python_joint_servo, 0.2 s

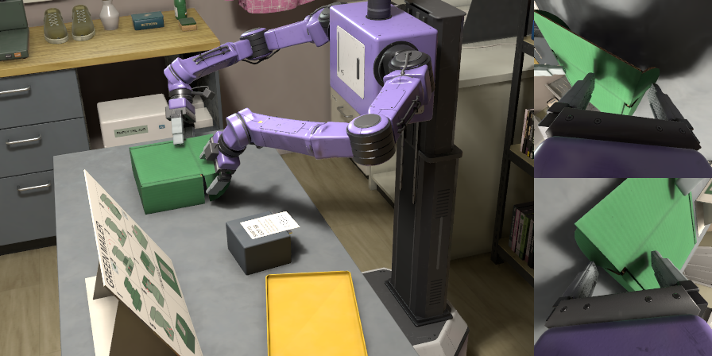R joints 64 44 112 87 -61 -74 78, 581 -109 69, 12 62 -77, 37 69 62, 94. L joints 78 53 90 108 -85 -51 72, 550 95 74, 35 -53 -77, 5 83 -55, 94. Torso joints 724. Base. Camera 808 1725 923, -21 -86 -47, -96 27 -5
right.servo_j([1.109, 0.769, 1.957, 1.524, -1.070, -1.286, 1.364])
right.gripper.move(0.094)
left.servo_j([1.368, 0.931, 1.569, 1.883, -1.488, -0.886, 1.250])
left.gripper.move(0.094)
torso.move(0.724)
base.move(0.000, 0.000, 0.000)

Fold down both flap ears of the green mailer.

right.servo_j([1.106, 0.768, 1.953, 1.538, -1.077, -1.266, 1.370])
left.servo_j([1.364, 0.906, 1.552, 1.869, -1.528, -0.875, 1.272])
